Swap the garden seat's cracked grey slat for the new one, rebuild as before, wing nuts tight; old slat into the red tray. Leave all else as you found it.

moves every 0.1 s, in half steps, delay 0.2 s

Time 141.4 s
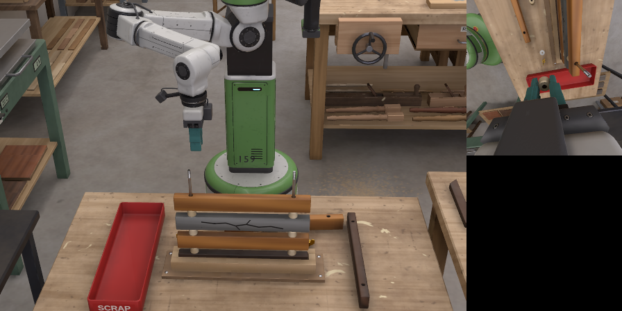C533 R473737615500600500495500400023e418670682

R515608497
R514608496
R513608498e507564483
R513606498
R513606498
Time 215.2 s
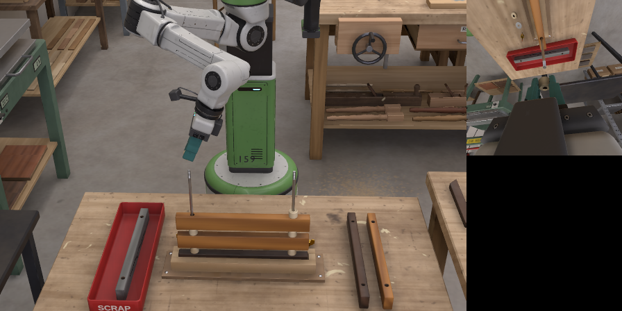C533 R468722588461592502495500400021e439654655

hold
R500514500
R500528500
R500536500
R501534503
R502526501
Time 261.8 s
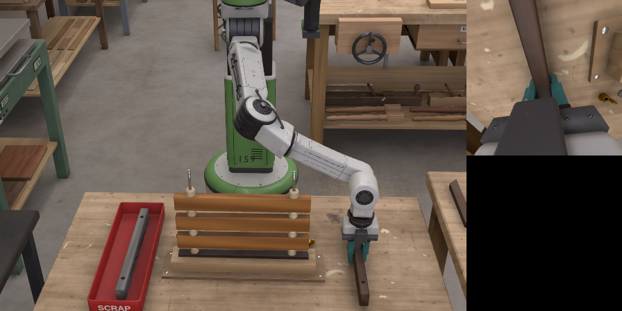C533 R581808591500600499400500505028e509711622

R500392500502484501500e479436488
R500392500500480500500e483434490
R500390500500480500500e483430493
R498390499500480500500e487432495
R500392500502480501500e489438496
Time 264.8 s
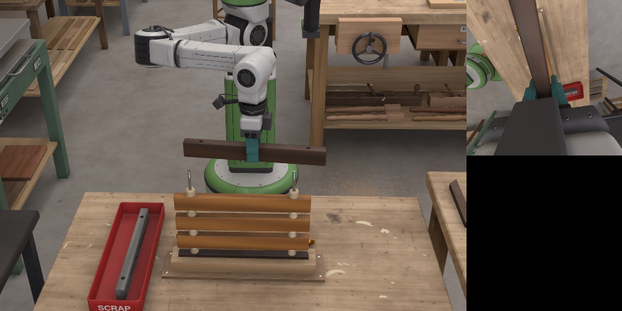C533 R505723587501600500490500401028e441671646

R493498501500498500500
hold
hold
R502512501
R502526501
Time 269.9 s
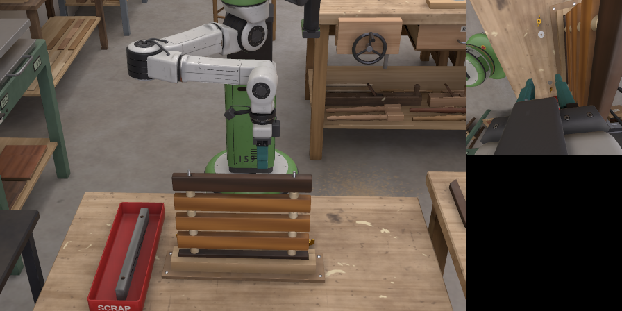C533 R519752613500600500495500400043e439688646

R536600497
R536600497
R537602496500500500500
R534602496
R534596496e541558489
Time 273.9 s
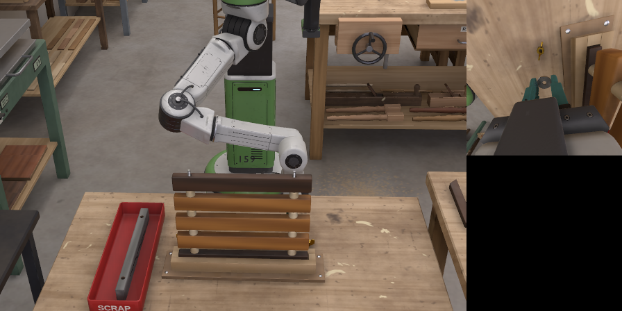C533 R536786612500600500495500400028e456712637

R501392503
R501392503
R502392501e495432493
R502394501e493430496
R501394503e498432496
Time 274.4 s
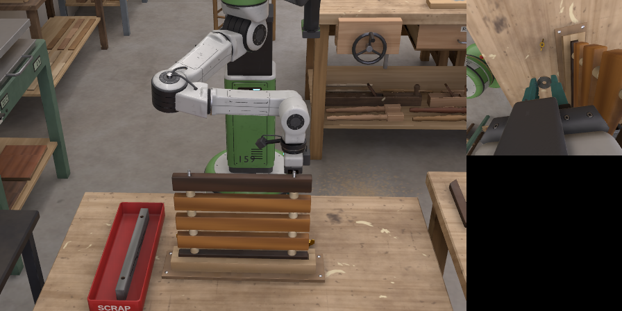C533 R536760612500600500495500400028e453695635

R500394500
R501396487
R499402469
R497424445
R496448422e522468490
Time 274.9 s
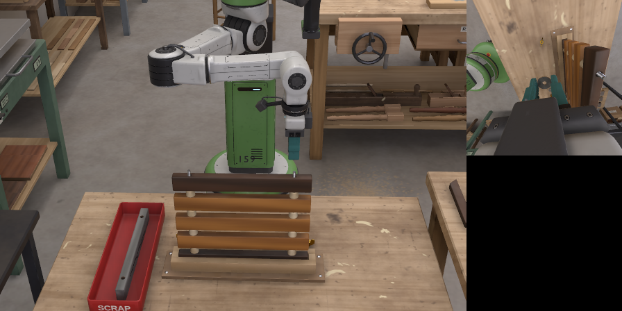C533 R536732609500600500495500400027e454678634

R497472408
R494488409
R495498428
R497500452
R498502478
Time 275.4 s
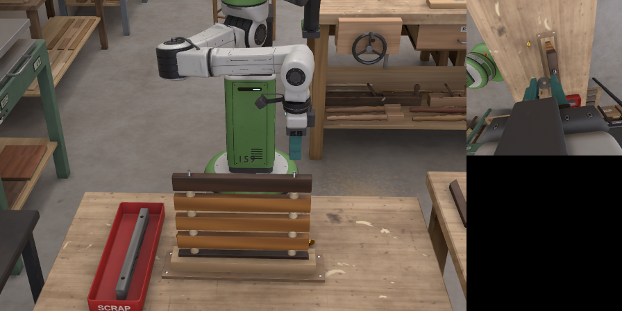C533 R535724588500600501495501400027e461675630

hold
R500500500
hold
R500502500
R502514501
R502526501e497508501
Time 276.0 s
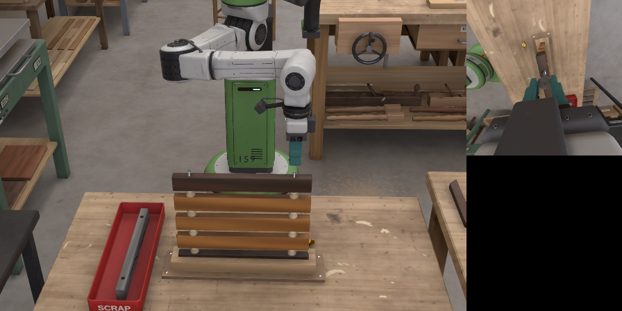C533 R535724585500600500495500400027e462675630

R502534501
R500532500
R500526500
R500518500
hold
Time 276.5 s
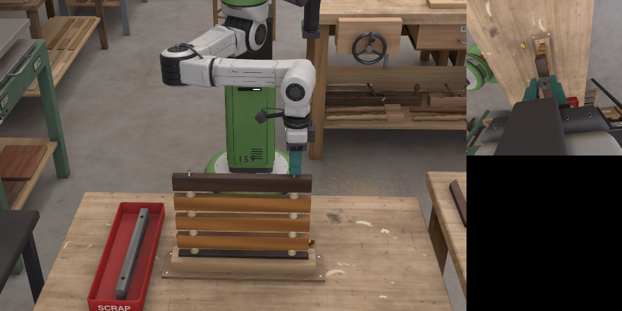C533 R535732585500600500495500400027e462679630

hold
hold
R500504500
R500510500
R500512500
R500508500
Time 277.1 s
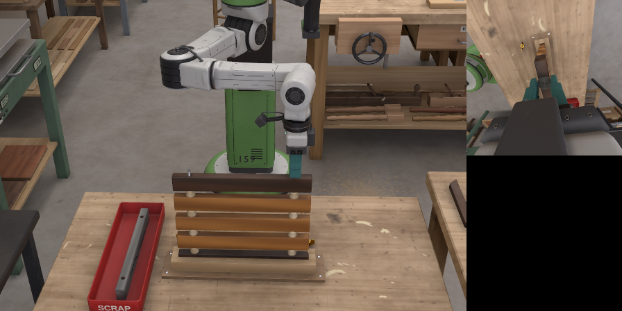C533 R535735585500600500495500400027e462681630

R502504501
hold
hold
R500500500500500500516
hold
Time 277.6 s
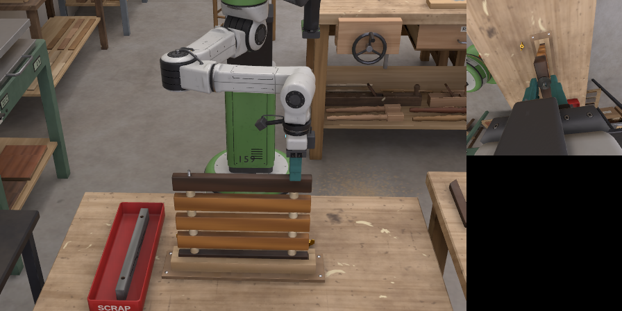C533 R535736585500600500495500400027e462682629

hold
hold
hold
hold
hold
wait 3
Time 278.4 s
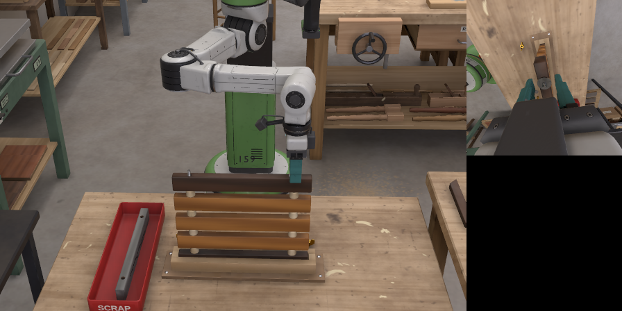C533 R535736585500600500495500400043e462682629

R499482502
R498462503
R496446511e494466506
R491442525e483462513
R479454548e467474522
R468478572e449488533
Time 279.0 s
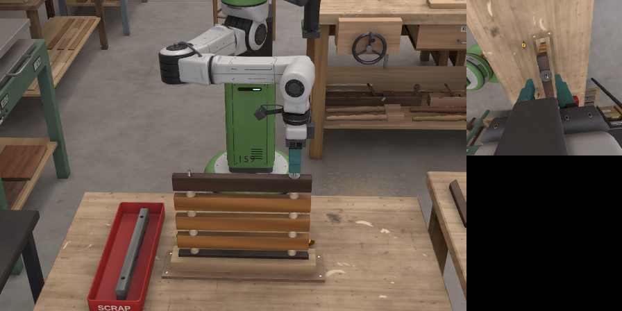C533 R534726588500600500495500400043e460675631

R459500587e440496542
R451516590e430508550
R442536577e431524553
R438556561e434534555
R436574540
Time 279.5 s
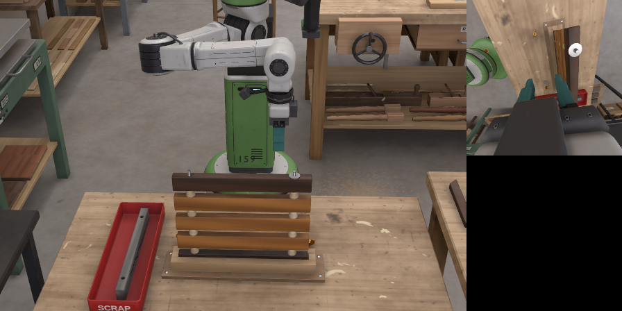C533 R522727608500600499495499400043e444676642

R435582521
R437588510
R438588504
R439588502e467550550
R439588502e471548550
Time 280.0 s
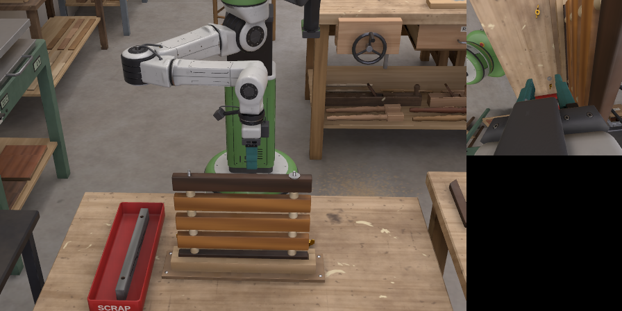C533 R505749614500600500495500400043e430691657

R439588502e477550549
R439588502e478546550
R439588502e481542549
R439588502e485542547
R439588502e489540544
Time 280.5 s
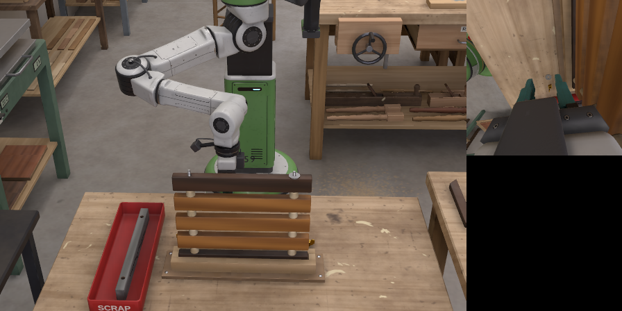C533 R488773614500600500495500400043e424704670

R439586502
R442584501
R446578502
R458556501
R474536501
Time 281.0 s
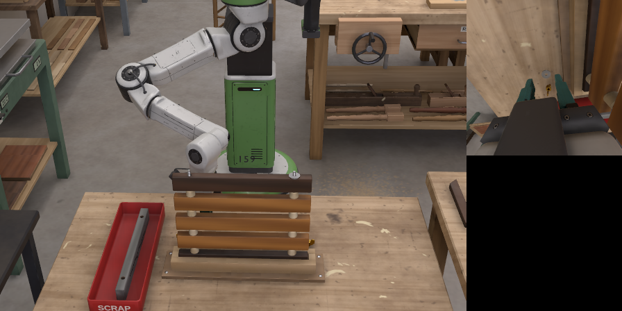C533 R471799615500600500495500400043e422714680

R488516500
hold
hold
hold
R500516500
R500536500
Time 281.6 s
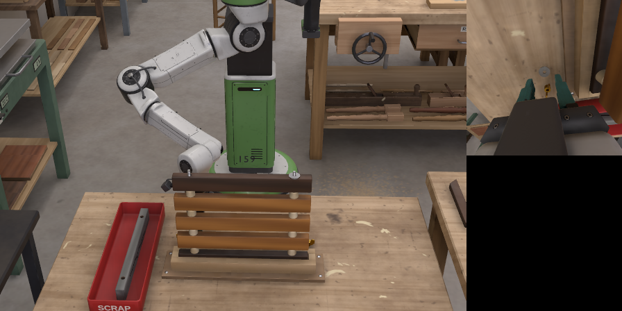C533 R469802615500600500495500400043e422716682

R503548499
R501550498
R500538500
R500522500
R500510500
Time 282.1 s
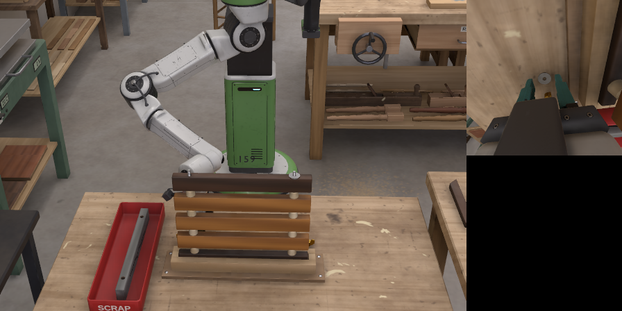C533 R469813615500600500495500400043e425723681

hold
R499502502498500499460
R499502502498500499460
R499502502500500500460
hold
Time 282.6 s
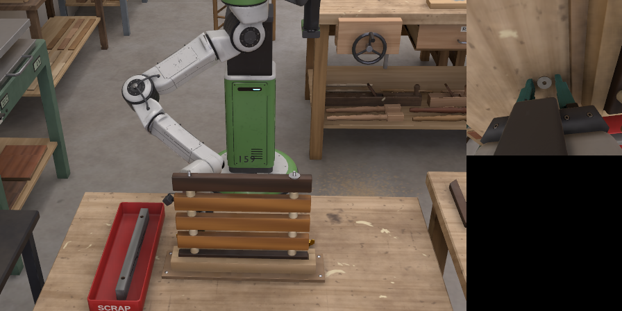C533 R469814615500600499495499400043e425724682

hold
R500502500500500500464
hold
hold
hold
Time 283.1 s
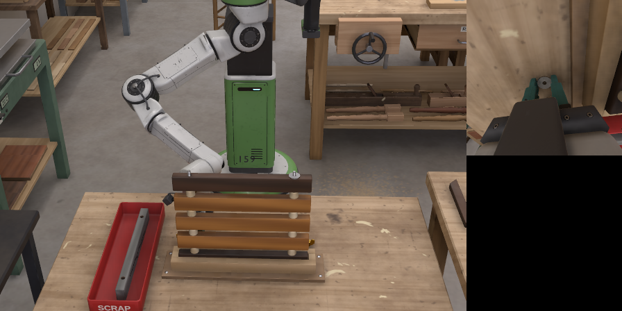C533 R469814615500600500495500400028e425724682

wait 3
R500484500
R500464500
R498434499e481458501
R500410500e478442499
R500396500
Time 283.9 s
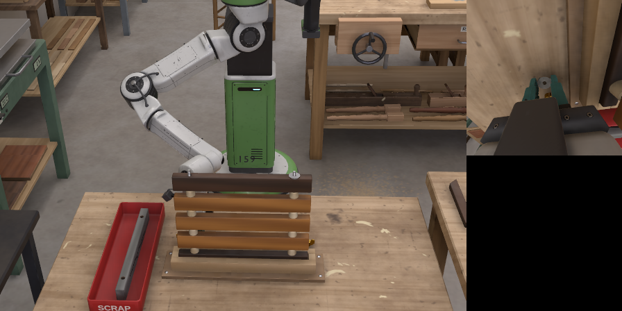C533 R469804615500600500495500400028e423719682

R502394501
R501394503
R501392503
R501392503
R501392503e489430503
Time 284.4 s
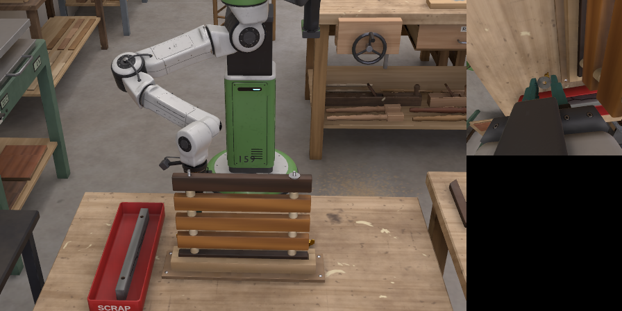C533 R469775615500600500495500400028e418702683

R499392502e492426502
R499394502e495430504
R501394503
R501394498
R501400487e505440496
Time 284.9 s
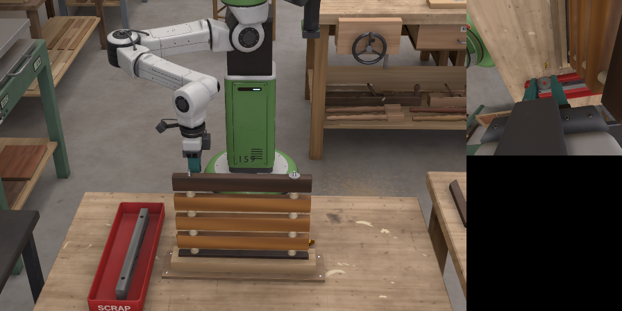C533 R469745616500600500495500400028e416683684

R499404469e513438482
R497422445e520456461
R494444421e525474443
R494472409e530488434
R494490409e532496435
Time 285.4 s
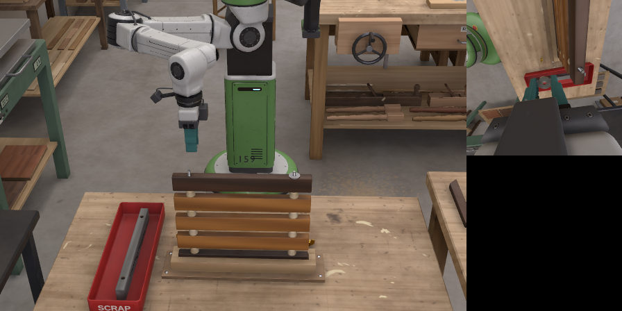C533 R468726604500600500495500400028e420671676

R497498429
R497500452497500501500
R498502478
R499502495
R500500500
